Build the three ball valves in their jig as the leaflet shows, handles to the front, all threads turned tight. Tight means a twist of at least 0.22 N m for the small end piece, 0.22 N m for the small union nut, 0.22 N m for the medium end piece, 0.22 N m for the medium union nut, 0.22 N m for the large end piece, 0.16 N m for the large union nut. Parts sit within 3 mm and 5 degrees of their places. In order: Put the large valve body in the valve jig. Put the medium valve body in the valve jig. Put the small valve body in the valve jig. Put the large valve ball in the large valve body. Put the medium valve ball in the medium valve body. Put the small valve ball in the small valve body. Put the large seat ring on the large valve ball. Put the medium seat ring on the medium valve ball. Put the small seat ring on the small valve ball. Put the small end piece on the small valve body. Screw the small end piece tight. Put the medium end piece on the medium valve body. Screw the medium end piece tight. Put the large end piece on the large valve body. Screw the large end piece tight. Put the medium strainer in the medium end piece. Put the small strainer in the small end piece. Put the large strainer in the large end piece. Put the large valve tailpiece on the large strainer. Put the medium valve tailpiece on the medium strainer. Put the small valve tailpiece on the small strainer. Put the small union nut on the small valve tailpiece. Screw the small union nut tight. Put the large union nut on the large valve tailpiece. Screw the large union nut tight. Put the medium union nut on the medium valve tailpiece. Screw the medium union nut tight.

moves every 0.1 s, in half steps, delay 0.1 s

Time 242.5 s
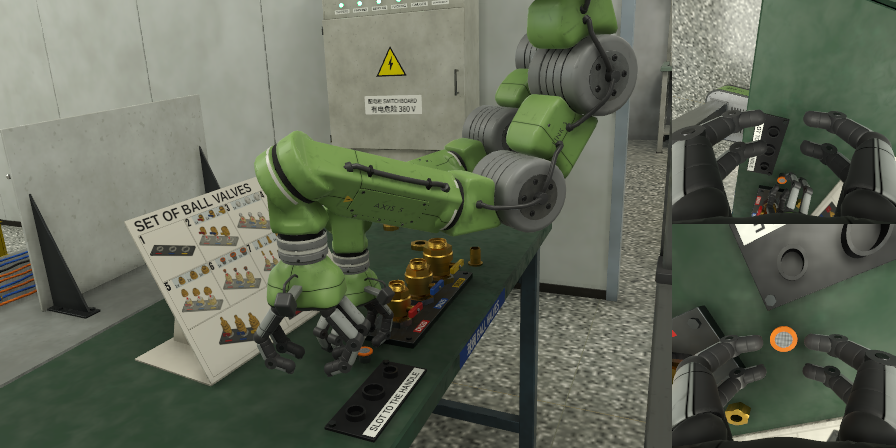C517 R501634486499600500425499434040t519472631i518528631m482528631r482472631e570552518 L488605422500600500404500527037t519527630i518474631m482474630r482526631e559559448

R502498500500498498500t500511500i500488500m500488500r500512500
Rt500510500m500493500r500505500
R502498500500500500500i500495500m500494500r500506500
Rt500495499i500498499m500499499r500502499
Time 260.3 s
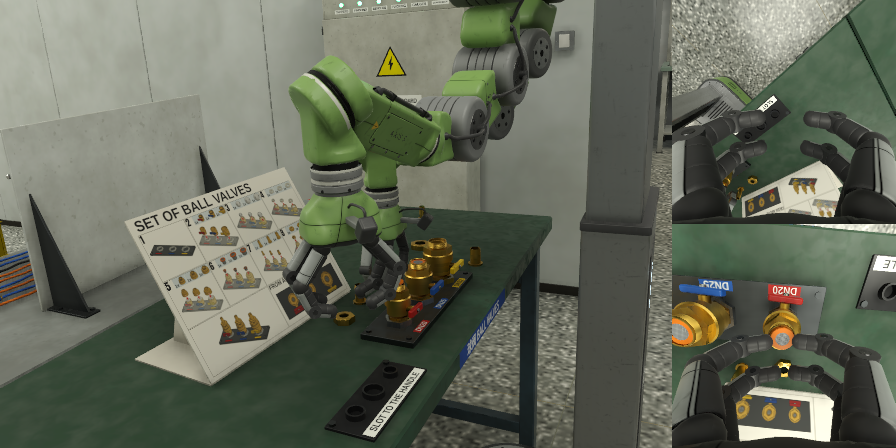C517 R517616512500600500461500408018t519482631i518516631m482511629r482489629e574550564 L499586421500600500406500467037t519527630i518474631m482474630r482526631e543542482

hold
Rt500502499i500497499
Rt500500501i500499500
Rt500499500i500501500m500501500r500499500
Rt500498500i500502500m500502500r500498500
Rt500497500i500503500m500503500r500497500
Rt500496500i500504500m500504500r500496500
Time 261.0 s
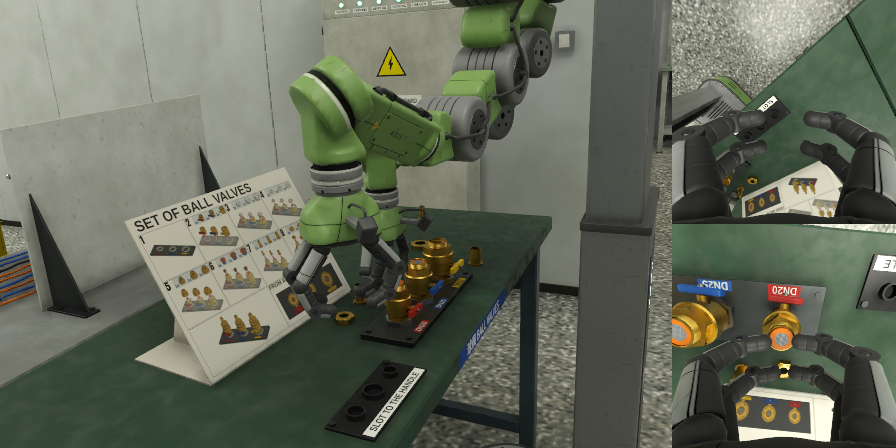C517 R517616512500600500461500408019t519481631i518516631m482512629r482488629e574550564 L499586421500600500406500467037t519527630i518474631m482474630r482526631e543542482

Rt500490501i500511500m500511501r500489501
R503498503t500485500i500516500m500516502r500484502
Rt500483502i500512500m500515502r500485502
Rt500495501m500510501
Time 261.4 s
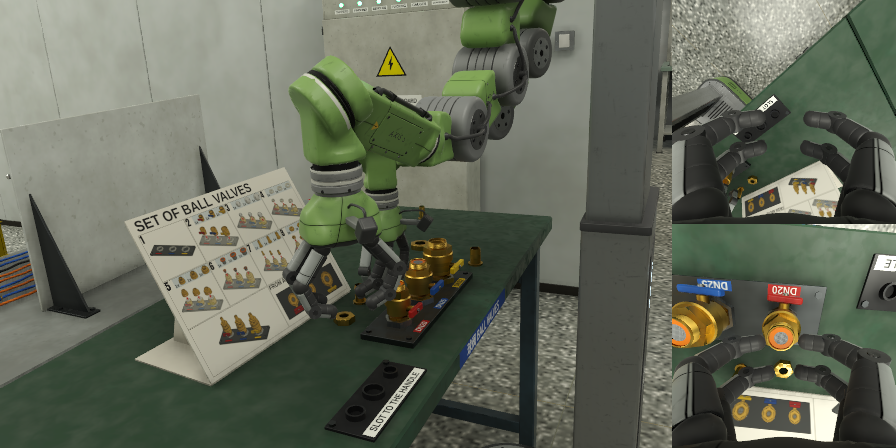C517 R517616512500600500461500408037t519472631i518525631m482521630r482479629e574550564 L499586421500600500406500467037t519527630i518474631m482474630r482526631e543542482

Rt500502501r500495500
hold
Rt500503499
R502498500
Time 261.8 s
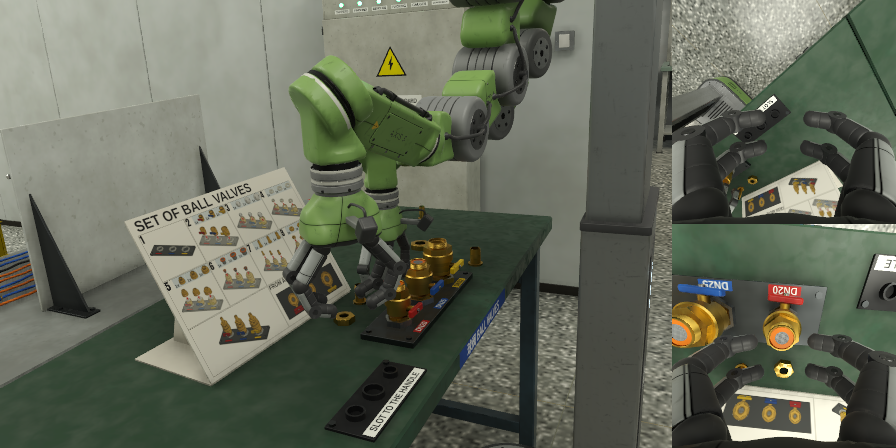C517 R517616512500600500461500408048t519467632i518532631m482531631r482469630e574550565 L499586421500600500406500467037t519527630i518474631m482474630r482526631e543542482

R502492500
R502482500
R504476517
R505474547
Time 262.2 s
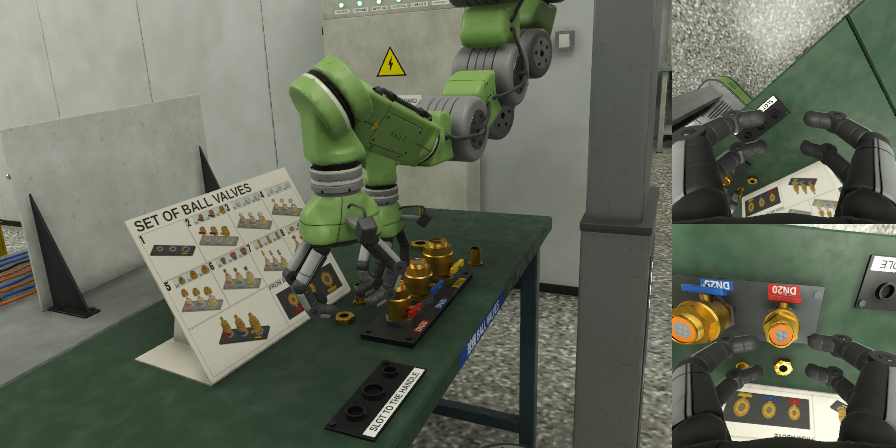C517 R517614512500600500461500408047t519468631i518532631m482531631r482469630e574550564 L499586421500600500406500467037t519527630i518474631m482474630r482526631e543542482

R504476581
R503480612
R504488631e534520568
R505492635
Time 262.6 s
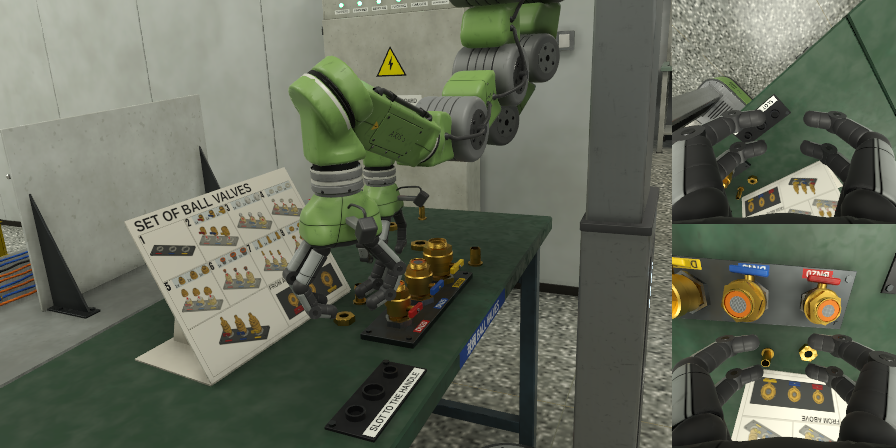C517 R517609530499600499461499408047t519468631i518532631m482531631r482469630e579555574 L499586421500600501406500467037t519527630i518474631m482474630r482526631e543542482

R505496635
R505498637
R505502637502502499500
R503504637
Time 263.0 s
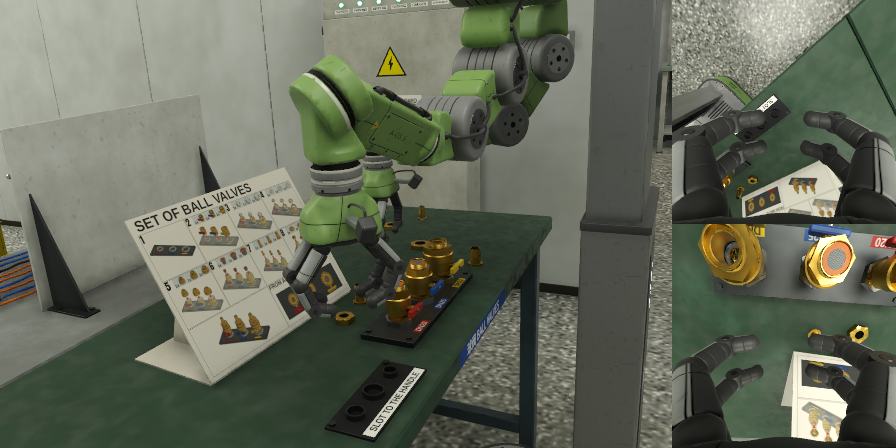C517 R518608559500600499461499408047t519468631i518532631m482531631r482469630e588558588 L499585421500600501406500467037t519527630i518474631m482474630r482526631e543542482

R505504637
R505504637
R505506637
R505508637
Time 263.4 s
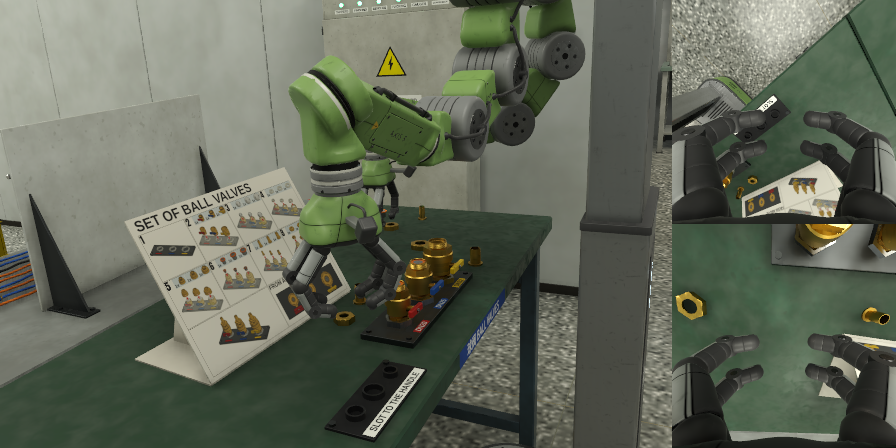C517 R519609588500600499460499408047t519468631i518532631m482531631r482469630e594560597 L499585421500600501406500467037t519527630i518474631m482474630r482526631e543542482

R505508637
R505508637
R505510637
R504510639502502500500
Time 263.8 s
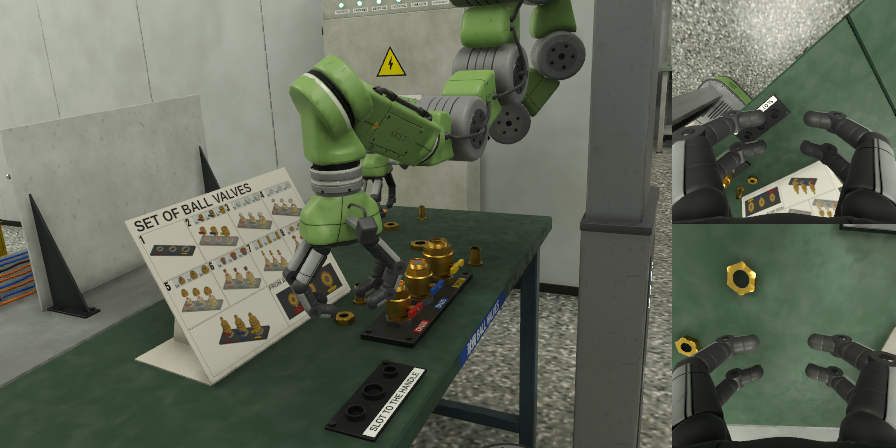C517 R520611616500600499460499408047t519468631i518532631m482531631r482469630e595559602 L499586421500600500406500467037t519527630i518474631m482474630r482526631e543542482

R505512637
R505512637
R505514637
R504514639
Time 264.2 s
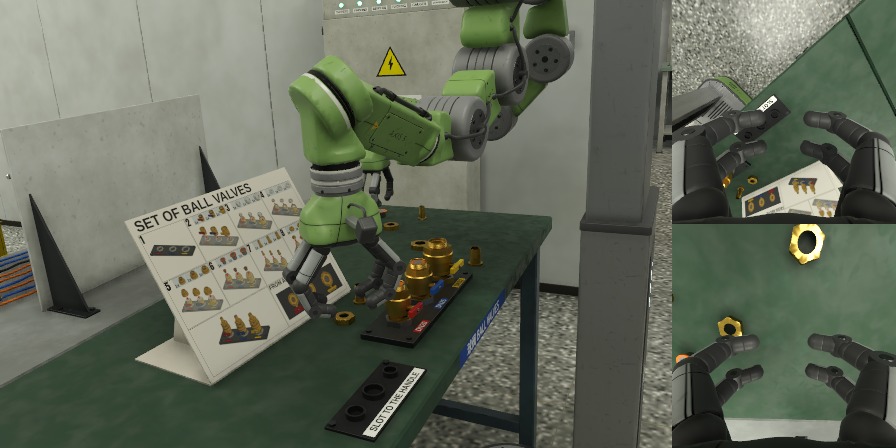C517 R521613645500600499459499409047t519468631i518532631m482531631r482469630e590558609 L499586421500600500406500467037t519527630i518474631m482474630r482526631e543542482

R505516637
R505516637
R506520633
R504522631
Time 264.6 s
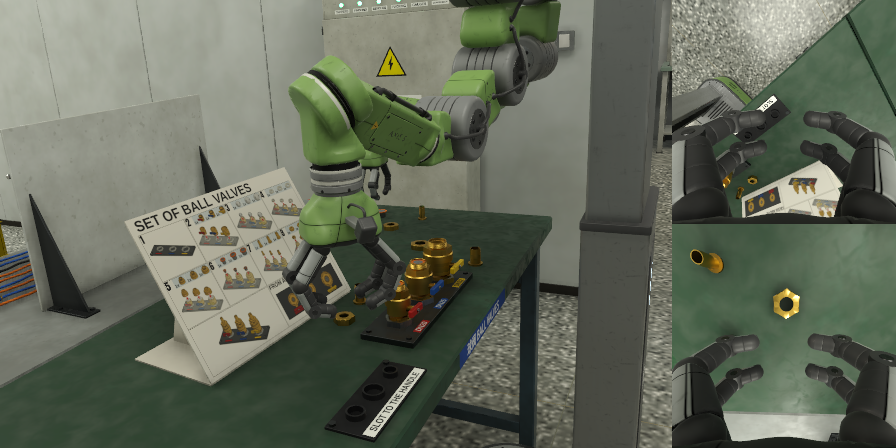C517 R521617673500600499459499409047t519468631i518532631m482531631r482469630e582555623 L499586421500600500406500467037t519527630i518474631m482474630r482526631e543542482

R505520613
R503516587
R503512554
R502504525
